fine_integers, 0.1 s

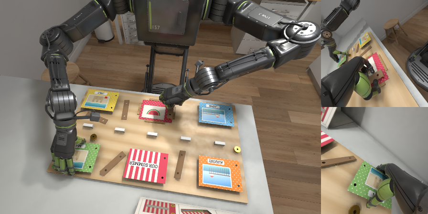R 642 -256 28, -2 0 -100, 100 -4 -2, 96, tips 7 -4 124, 21 114 120, 4 111 125, -13 115 119, -28 113 96. L 381 62 48, 0 -1 -100, -2 100 -1, 10, tips 17 -29 107, 18 -64 108, 6 -45 63, -10 -42 56, -22 -42 51. Base. Camera 777 59 636, -54 -6 -84, -14 99 2
64157,-25593,2807,-22509,-21685,236,9600,677,-387,12437,2089,11436,12026,383,11145,12468,-1331,11507,11931,-2827,11264,9632,38142,6180,4767,-317,31412,-160,1030,1750,-2893,10673,1761,-6352,10805,643,-4495,6251,-1042,-4212,5575,-2211,-4203,5064,0,0,0

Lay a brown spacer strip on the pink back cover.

64174,-25586,2767,-22512,-21688,225,8726,602,592,12624,2069,11063,12190,388,10880,12532,-1272,11198,12009,-2824,11268,9655,38051,6146,4573,-315,31335,-151,0,1719,-3377,10392,1883,-5650,10492,643,-4497,6242,-1042,-4312,5575,-2155,-4160,5089,0,7,1
